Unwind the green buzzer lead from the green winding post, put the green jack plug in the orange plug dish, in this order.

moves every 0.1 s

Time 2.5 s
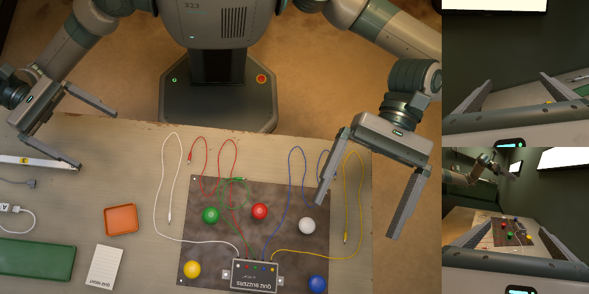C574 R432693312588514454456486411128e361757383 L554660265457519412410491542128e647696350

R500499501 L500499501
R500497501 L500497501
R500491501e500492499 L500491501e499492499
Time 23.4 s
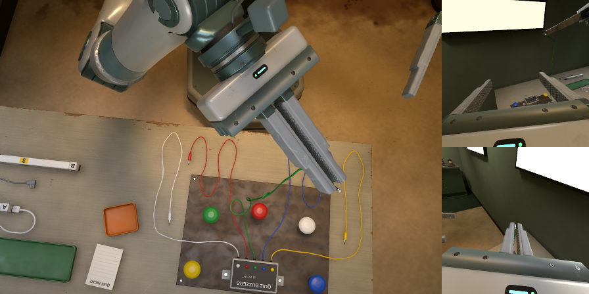C574 R531609268560543433425500433007e449650339 L587635303458519411409491541128e679671389

R480484428498509499500
R471486433499509499500
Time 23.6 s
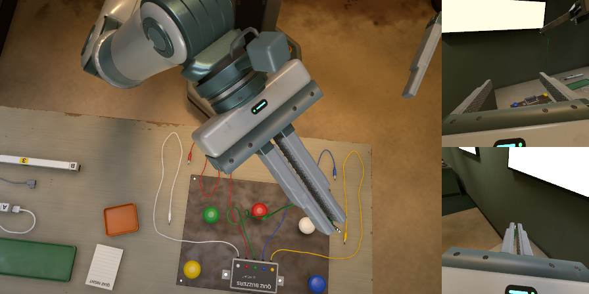C574 R528607257557543430423501437007e451646339 L587635303458519411409491541128e679671389

R456491446499509499500
R441496461499510500500e488493503
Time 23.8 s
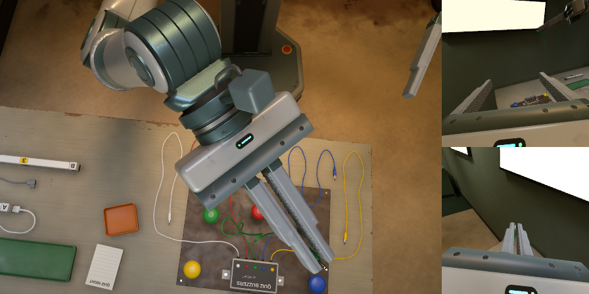C574 R522605248554543428420501440007e452642339 L587635303458519411409491541128e679671389

R429502477499510500500
R424507489499510500500
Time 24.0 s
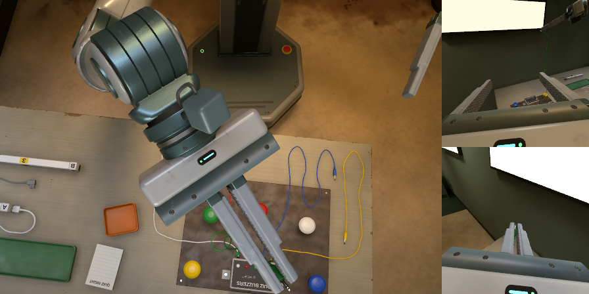C574 R511606244550543425417500445007e449642340 L587635303458519412409491541128e679671389

R423512497499510500500
R424516504500509500500
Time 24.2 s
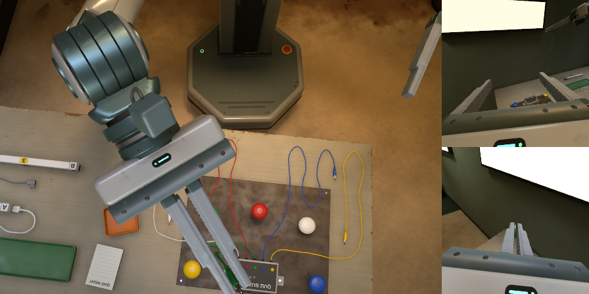C574 R499608243546542422414500449007e442645341 L587635303458519412409491541128e679671389

R426520509500509500500
R427524513500509500500e453529514
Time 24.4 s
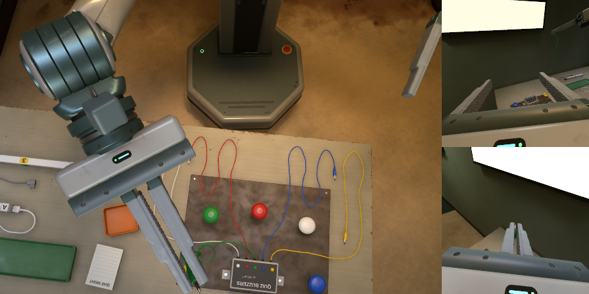C574 R488611245542542420411500454007e434649343 L587635303458519412409491541128e679671389

R430529517501510500500e455534516
R433534519502510501500
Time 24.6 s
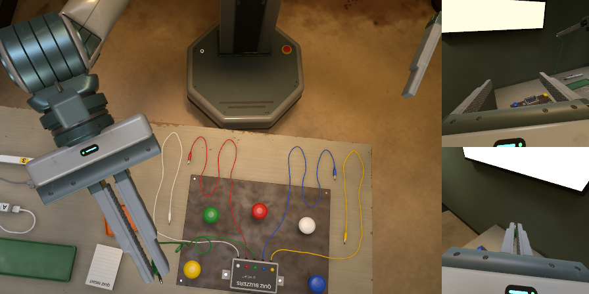C574 R477616247538542418409500458007e426654345 L587635303458519412409491541128e679671389

R437539521503510501500
R440544523504509502500
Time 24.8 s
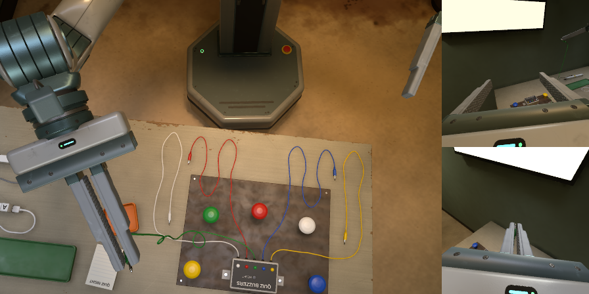C574 R467622250533543416407500464007e419659349 L587635303458519412409491541128e679671389

R445549524504509502500
R449553525505509502500
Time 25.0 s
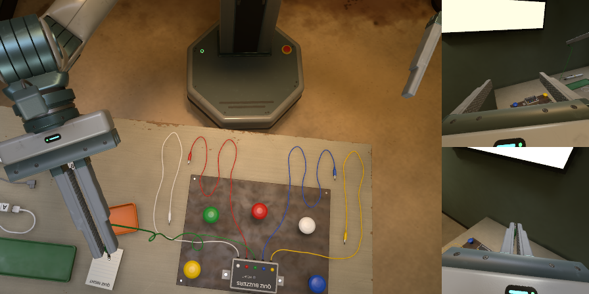C574 R458630254528545415405500468007e412665353 L587635303458519412409491541128e679671389

R454558525506510502500
R459561524507509501500
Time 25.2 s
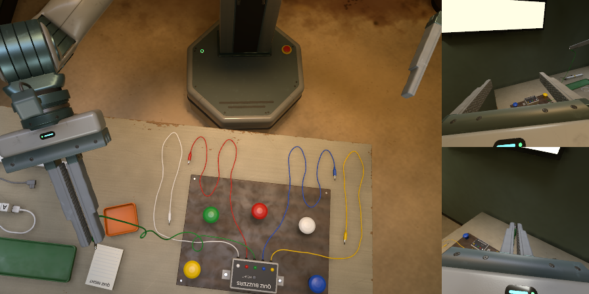C574 R451639257523548415404500473007e406671357 L587635303458519412409491541128e679671389

R464564523507509501500
R467566521507509501500e477537528
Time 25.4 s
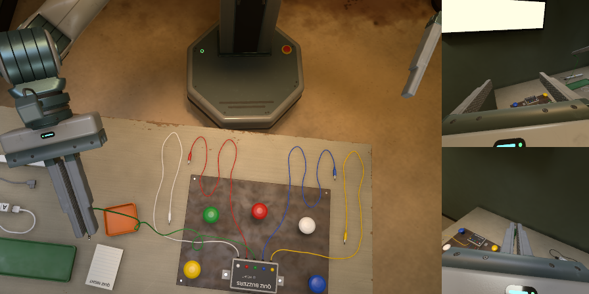C574 R445649261519551416402500478007e401676362 L587635303458519412409491541128e679671389

R471568520507509502500
R474570519507509502500
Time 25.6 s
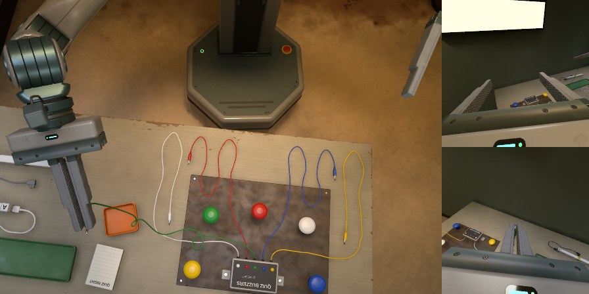C574 R441660264515554417401500483007e397682367 L587635303458519412409491541128e679671389

R477571517507508501500
R480573516508508501500
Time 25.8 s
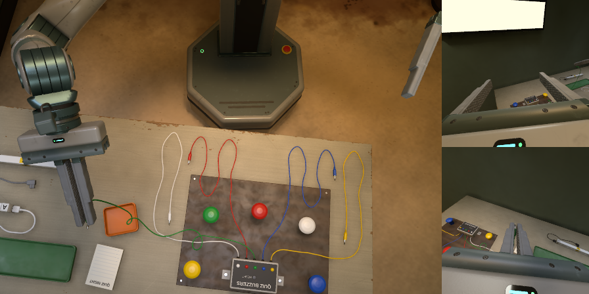C574 R437671266510557419401500487007e394688372 L587635303458519412409491541128e679671389

R483573514508508501500
R486574513508508501500
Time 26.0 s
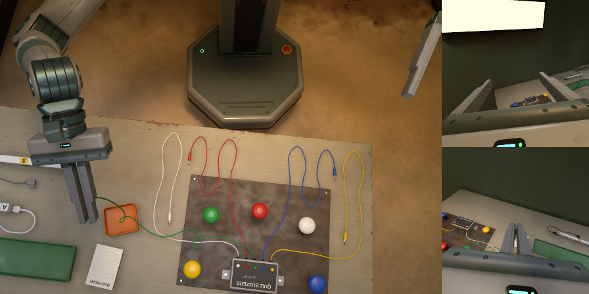C574 R434683268507561421400500492007e392692376 L587635303458519412409491541128e679671389

R488575511508507501500
R489575510508507500500
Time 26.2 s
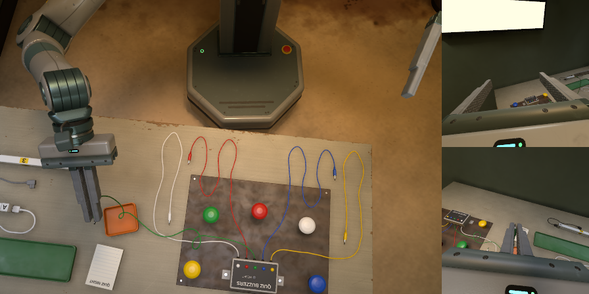C574 R433695270503564423400500496007e391697380 L587635303458519412409491541128e679671389

R491575508508506500500
R492576508508506500500
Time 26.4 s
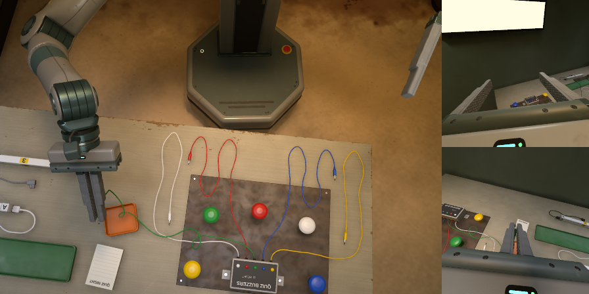C574 R431707271501567426400500499007e391701383 L587635303458519412409491541128e679671389

R494576506507506500500
R495576505507505500500
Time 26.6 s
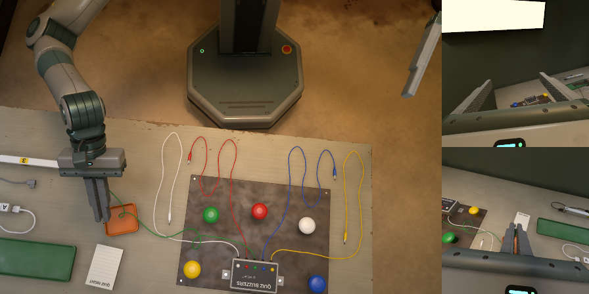C574 R430719271499570429400500502007e391706385 L587635303458519412409491541128e679671389

R496574504507504500500
R497571504507503500500
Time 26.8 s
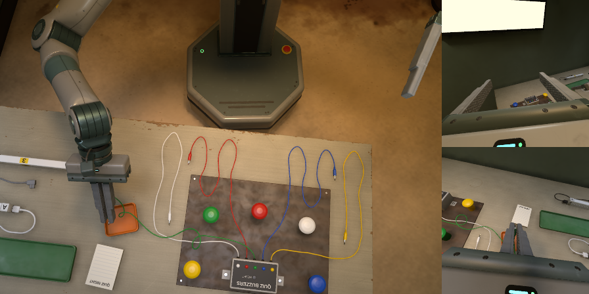C574 R430731272497573432400500504007e392710387 L587635303458519412409491541128e679671389

R499562503506502500500
R499550503505501500500
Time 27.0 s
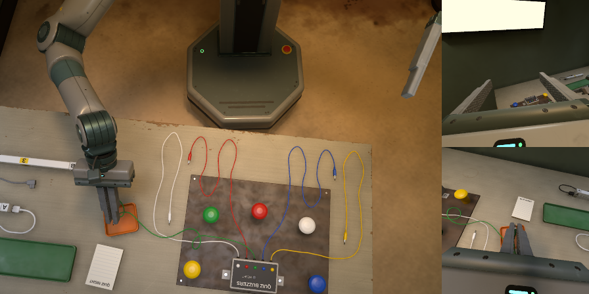C574 R429741272497575434400500505007e394713389 L587635303458519412409491541128e679671389

R500532502
hold
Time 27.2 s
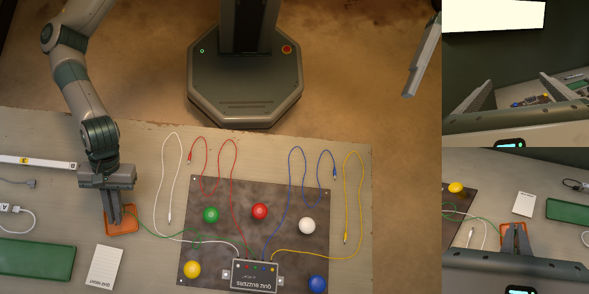C574 R429746272497577436400500505007e395715389 L587635303458519412409491541128e679671389

hold
hold
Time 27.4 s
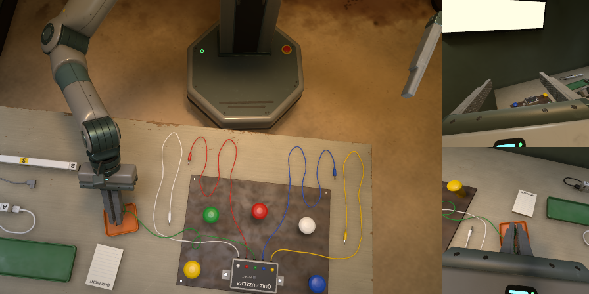C574 R429747272497577436400500505007e395716390 L587635303458519412409491541128e679671389

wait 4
R501498500
hold
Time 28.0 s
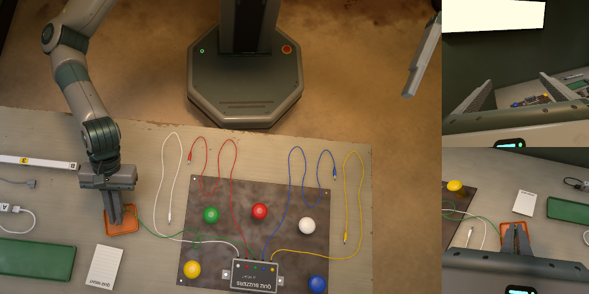C574 R429747272497577436400500505007e395716390 L587635303458519412409491541128e679671389

hold
R500499501
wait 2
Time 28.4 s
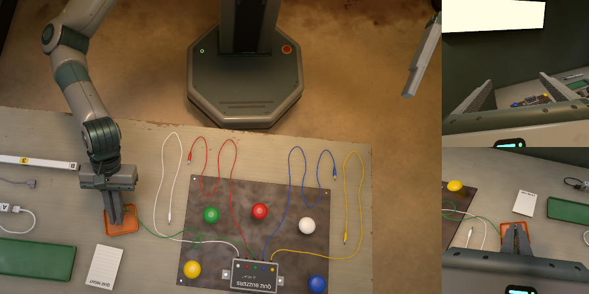C574 R430747272497577436400500505007e395716389 L587635303458519412409491541128e679671389

R499505498
R499512495
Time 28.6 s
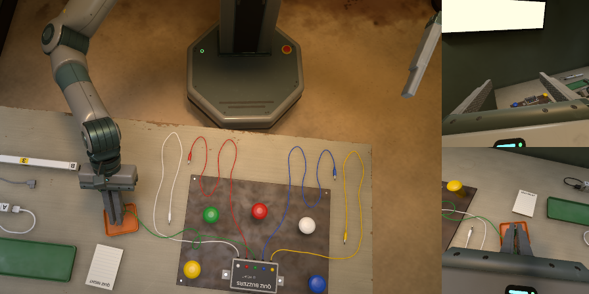C574 R429748272497577436400500505007e395716389 L587635303458519412409491541128e679671389

R499519494
R499521495
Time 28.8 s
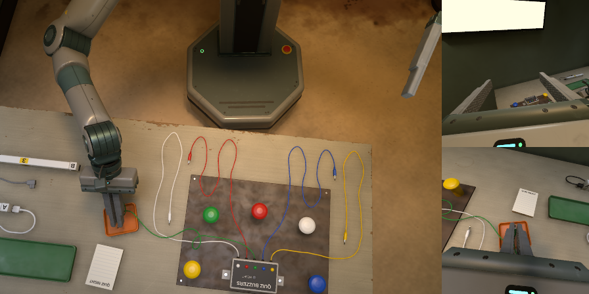C574 R429751271497577436400500505007e396717389 L587635303458519412409491541128e679671389

R499519497
R499516499
